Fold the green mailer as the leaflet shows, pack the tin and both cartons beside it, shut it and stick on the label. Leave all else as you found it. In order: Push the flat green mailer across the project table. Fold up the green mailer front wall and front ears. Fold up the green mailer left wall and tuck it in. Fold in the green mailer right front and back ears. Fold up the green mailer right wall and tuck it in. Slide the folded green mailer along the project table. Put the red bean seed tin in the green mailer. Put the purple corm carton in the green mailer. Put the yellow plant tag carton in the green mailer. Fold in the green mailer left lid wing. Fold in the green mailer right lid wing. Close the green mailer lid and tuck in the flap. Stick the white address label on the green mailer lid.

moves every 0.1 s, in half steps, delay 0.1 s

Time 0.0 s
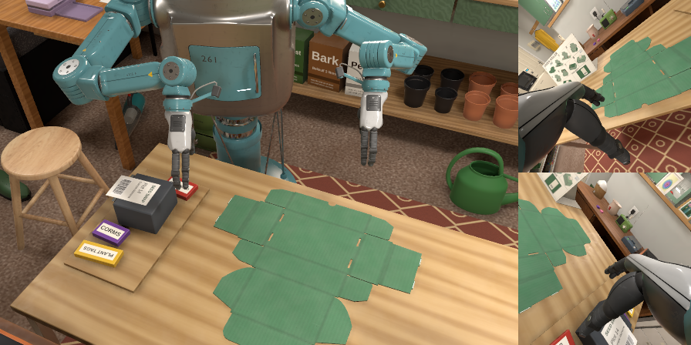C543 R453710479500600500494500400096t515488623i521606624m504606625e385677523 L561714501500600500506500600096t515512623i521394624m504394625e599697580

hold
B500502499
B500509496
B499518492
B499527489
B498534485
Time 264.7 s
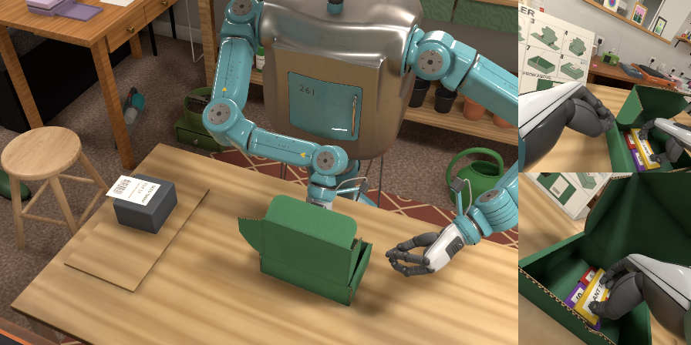C543 R527742438500600499458499409038t516521624i521574625m504574625e475694501 L564717417419551531532493595000t513460623i522452625m504451624e658683479

hold
L501500498
hold
R499508502t499503500i500496499m500497500 L501502503t500498499i501496501
R499498502t500508500i500493499m500496500e496486494 L505504522493502486500t500504500i501492502m500494501
R502482505t500513498i500489498m500494499e492472488 L510504542486504472500t500515501i501481503m500486502
R508452521t501515497i500490498m501495499e491464487 L512502552485506467500t500522501i502476502m500482501
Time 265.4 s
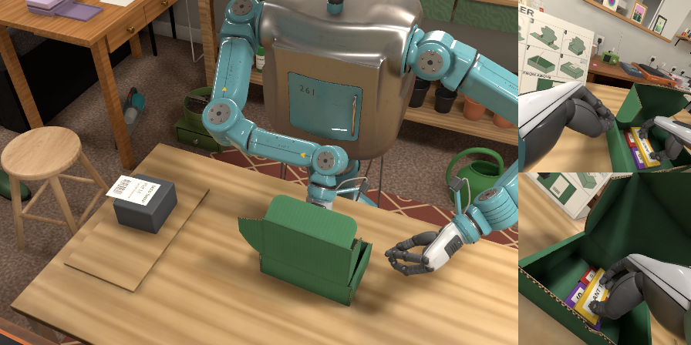C543 R527740439500600500458500409026t516528623i521567624m504570625e475692500 L565718421425560529532494595004t513465624i522447626m504444625e661676480

R516434542t501511497i500492499m501495499e487454485 L510504555485506467500t501518500i501478501m500481500
R517438565t499494502i500504502m500500501e481458489 L510506555483506466500i499486499
R508452578501500498500t499494503i500502502m500497501e475460493 L506506553483506466500t501503500i498493498
R488464574501498494500t499496503i500499502e454474505 L495506548485508465500i499498498
R466472559500494487500t500502501i500496500m500496500e429492520 L481506542484506464500
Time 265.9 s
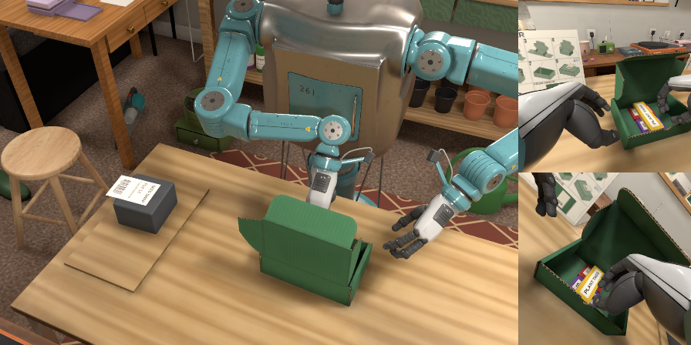C543 R530727453501600499458500409020t515530624i521564625m504566625e468682498 L568720434446581523536497593042t514482624i522425627m504426625e663663481

R445482539500490480500t500505500i500494500m500495500e406506536 L470506532485506467500t500499500i500500499
R459494518500492485500t500505500i500494500m500495500 L477504516489504480500
Rt500505500i500495500m500495500 L491502505t501499500i499501500
R500500500t500504500i500494500m500495500
Rt500505500i500494500m500495500
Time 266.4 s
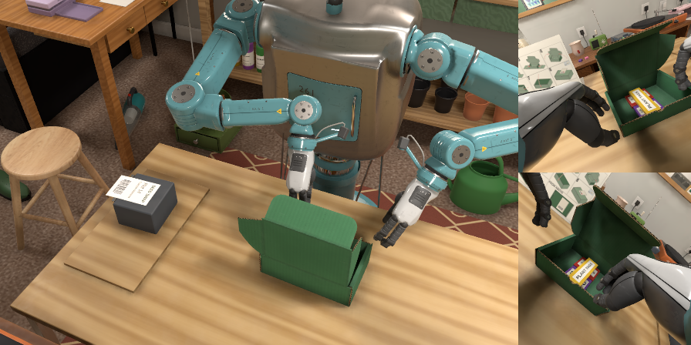C543 R522724460512599499463503407005t516537625i521555626m504558625e455683503 L564721439463592516538499592041t515481624i521425625m504425625e661675479

Rt499505500m500495500
R493500501499498497500t499505500m500495500 L497500503499500497500
R478498505500496491500t500503499i500497499m500499500 L488502508495500491500
R456498510500492485500t501509497i499493497m500498499 L475504515490502482500
R433496516500488476500t501512495i499491496m500497498 L465506524488504473500
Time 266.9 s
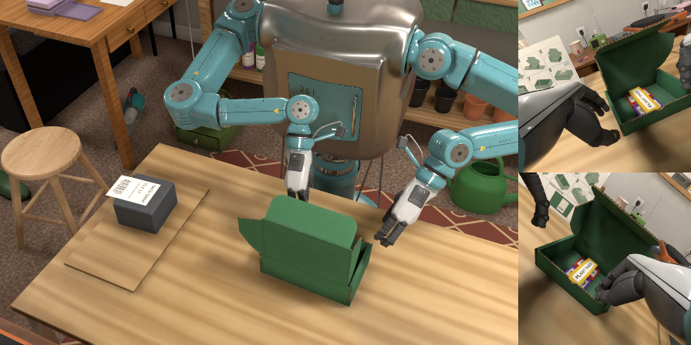C543 R518723461518598499466505406000t515542624i521551626m504553625e448684508 L562722441469594514539499592041t515481624i521426625m504425625e657681476

R421494519498486471500t501504499i499497499m500499500 L458506529485506467500
R415492518497486468500e397502609 L455506530483506466500
R417492513497486468500e412494611 L451508526484506468500
R422492497497486468500e435490600 L437512517487504474500
R425492481497486468500 L420516507492502483500
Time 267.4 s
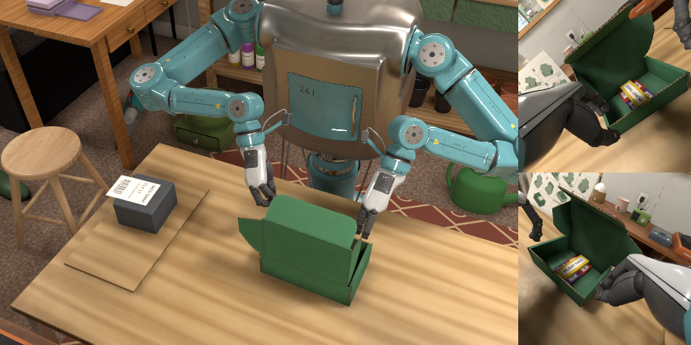C543 R498721464544590501481511402000t514542624i521552626m504552625e424684534 L550724447496600501543500590041t515481624i521426625m504425625e631701464

R428492469497484468500t501503499i500497499 L405520496
R428490465497484468500 L405528483
R429490463497486468500 L423542462
R435490455495488467500 L447552452
R453490435496486470500 L476556461
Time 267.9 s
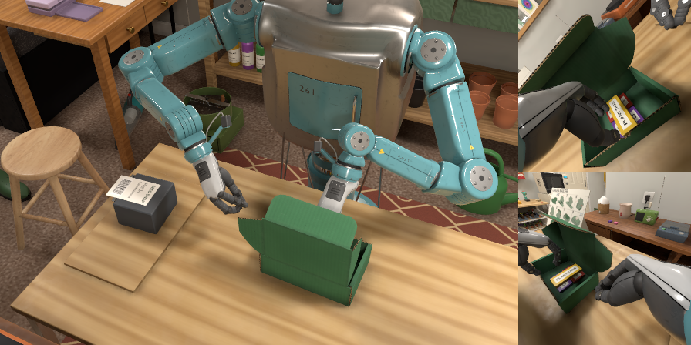C543 R481718456566575506496512401000t514542624i521551626m504552625e420684543 L530732442500600500543500590041t515481624i521426625m504425625e609708460

R468490415495486472500 L494552480e508508506
R477492406497486472500 L502540490
R494496412497490477500 L502526496
R534506434498494486500i500497499 L500518500500500500500
R556516460 L502512501
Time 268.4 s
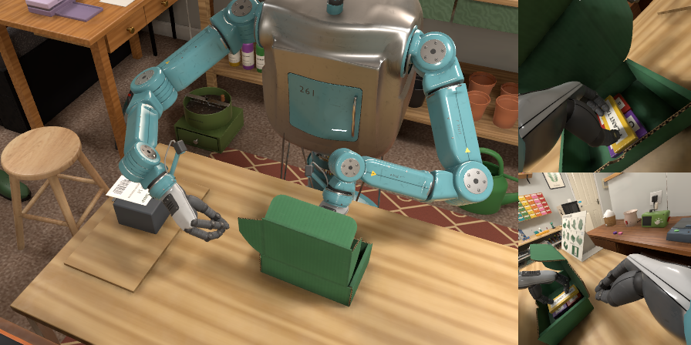C543 R477715435581557513510508401000t514542624i521551626m504552625e434690523 L528741437500600500543500590040t515481624i521426625m504426625e611710461

R538514480 L502512501
R510506492
hold
Lt500499501
hold
hold
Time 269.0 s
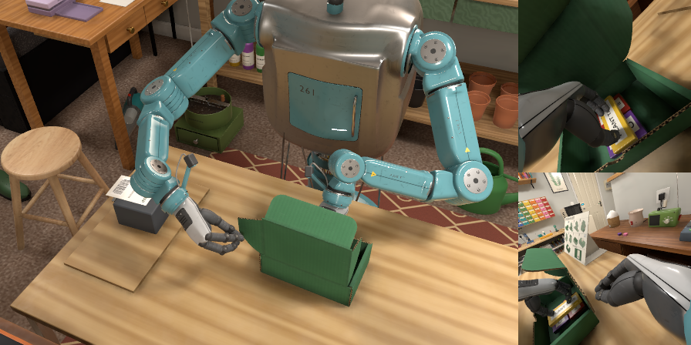C543 R483717431581557513510508401000t514542624i521551626m504552625e437691520 L528741437500600500543500590040t515481624i521426625m504426625e611710461

R498502499
R499502497 Lt500499500
R499502497
hold
hold
R511502501 Li501499500
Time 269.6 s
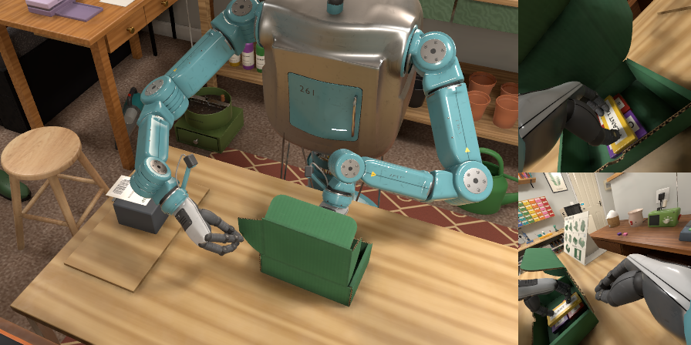C543 R483718431581557513510508401000t514542624i521551626m504552625e437691520 L528741437500600500543500590040t515481625i521426625m504425625e611710461

R523502504500504500500
R524502520500512500500e473502534
R516502536501522498500e456500559 Li500499500
R513504543500530496500
R515506540500536496500
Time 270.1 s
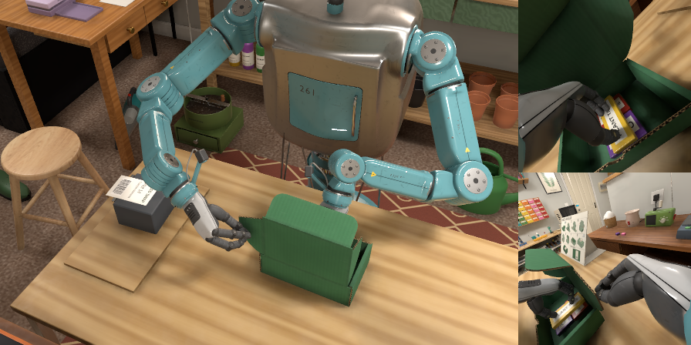C543 R487718436582557504499508400000t514542624i521551626m504552625e429691530 L528741438500600500543500590040t515481625i522425625m504425625e611710461

R517506534500536496500t500502499
R522504530498536495500i500497499
R529504524498536495500t501504498i500496498m500499499
R531504519498536495500t502509496i499492496m500497498 Lt500499499
R532504517498536495500t503512495i499490496m500496498
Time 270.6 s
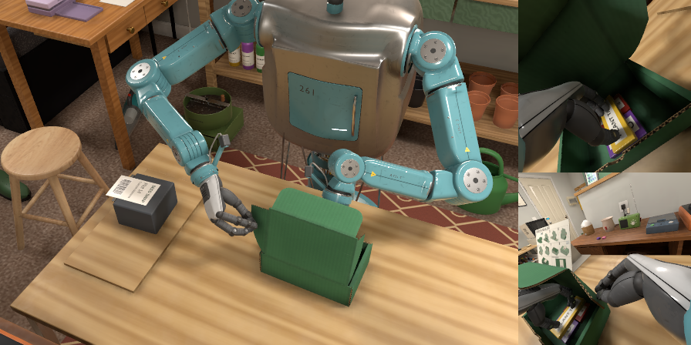C543 R492719443581554475467507406000t513544623i522551626m504552625e425694541 L528741438500600500543500590040t515481625i521426625m504425625e611710461

R530504516498538495500m500496498 Li499500501
R530502507496540494500t502507497i499493497m500497498e547572508 Lt501499500m500500501
R531498494494538493500t501501500i499494498m500499500e555568494
R532496484494536493500t501502499i498496498e567566484 Li500498500
R532496477493538492500t502505499i498495498m500499500e575564479 Li501497500
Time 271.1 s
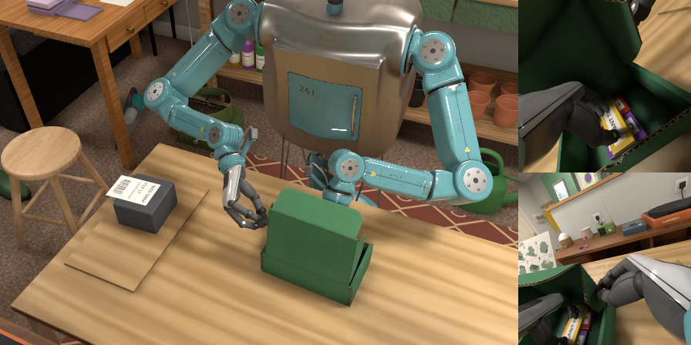C543 R500719444569548446436506424000t514544623i522551625m504552625e437712543 L528741437499600499543501590039t515481624i520428626m504426625e611710462

R529498471491538491500t502507498i498494498m500498499
R527502466491536491500t502508498i499493498 Lt501499501i501497500
R521506459490536493500t503509497i499492497
R515506452489536495500t503510496i499491496m501497498
R510496445491528496500t503507497i500494497m501498498 Li500501500
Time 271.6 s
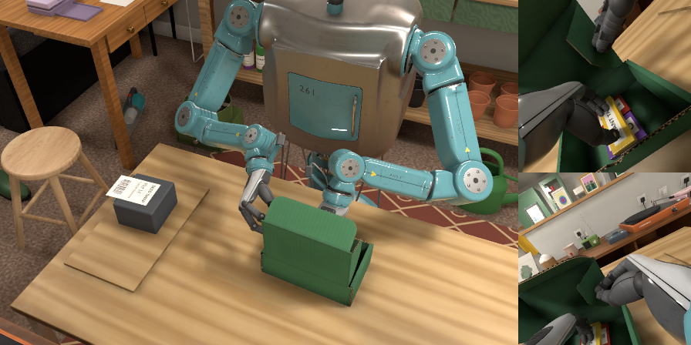C543 R505718436553537424417505445000t513544623i521550625m504552625e458724537 L528741437500600499543501590040t515480624i521424625m504426626e611710461

R502486444495518498500t502501500i500499500m500501500e542494456 Lt500501500
R496488456t502500500 Lm500500499
R494498475
R496504489t501501499
R496506498502498501500i500498499m500501501 Lt499503500
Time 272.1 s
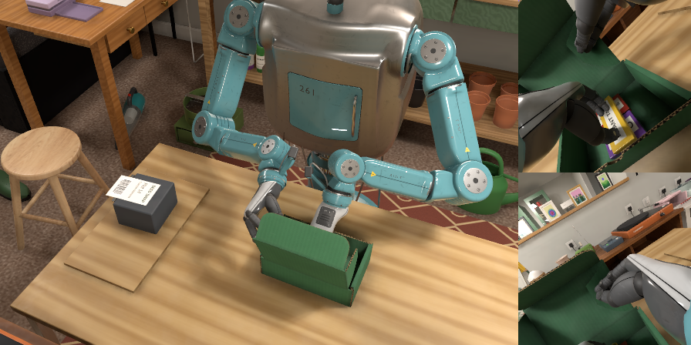C543 R505715426545534417411504454000t514542623i521551626m504551624e464723531 L528741437500600500543500590038t516478624i521425625m504426625e611710461

R494508523505488502500 Lt499504501i500501500m500500501
R488512550511474505500
R485516566515468507500 Lt499504501
R486516564515466507500e416474545 Lt499505501
R483512547513464506500i501502500 Lt499505500
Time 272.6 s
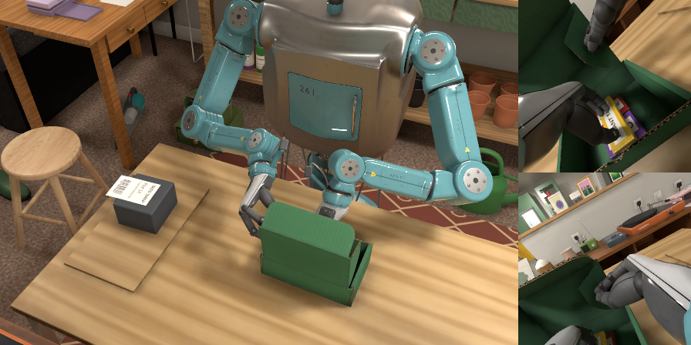C543 R503717437557541429420505440000t513541623i521548625m504552625e450720539 L528741437500600500543500590038t515479624i521426625m504426625e611710461

R476510529510464507500t501503499
R473508521510462507500 Lt499506500
R470504522508464506500t501502499
R457496535506476505500 Lm500499500
R451492546504486502500e442448550
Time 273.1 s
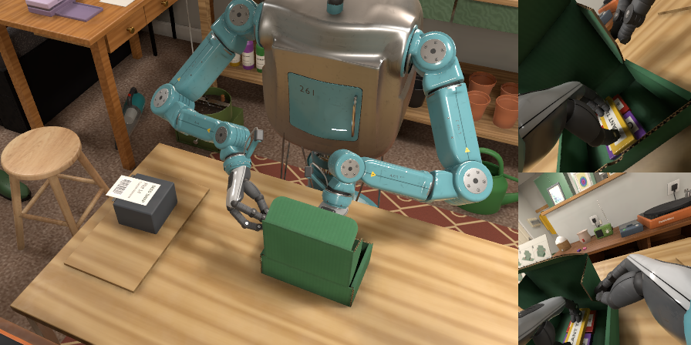C543 R497719445573549453443506418000t513541623i522548625m504552625e431707546 L528741437499600500543501590040t515481624i521426625m504426625e611710461

R465494533
R486498511 Li499499500
hold
hold
Lt500503501
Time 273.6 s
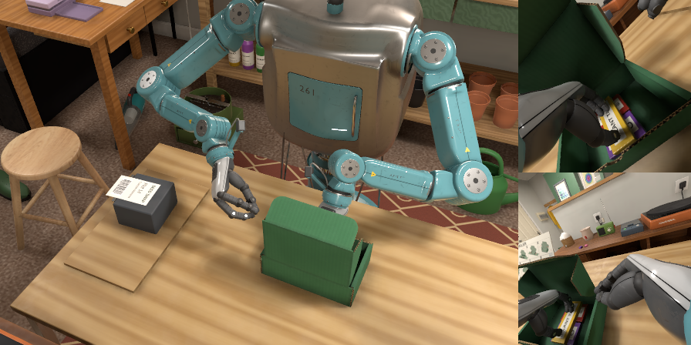C543 R492718451575550456446507416000t513541623i522548625m504552625e426703551 L528741437499600500543500590041t515482624i521426625m504426625e611710461

R496506494501494503500 L504506502t500506501i500496500m501496500
R488514483501484507500 L504494502
R481518478500478509500 L506468507m500497500
R478518477499476511500 L509436515t500501500m499500500
R478518477499476511500 L520424533t500498499i500501500
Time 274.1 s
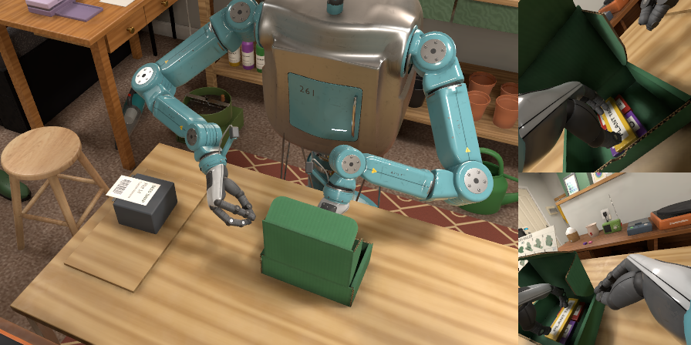C543 R488722447577555469460504409000t513541623i522548625m504552625e424696548 L529733440500600500543500590049t515486625i521422625m504422625e610708460

R479518475500474509500 L535434553t500497499m500501500
R480518476500474509500 L539436553504500502500e512480488
R480518476499476511500 L533424535513500506500e516452470
R480518476499478511500i500503500 L522410514521498507500t500499500e518422456
R482518472499478511500 L519402502524498509500e523406455
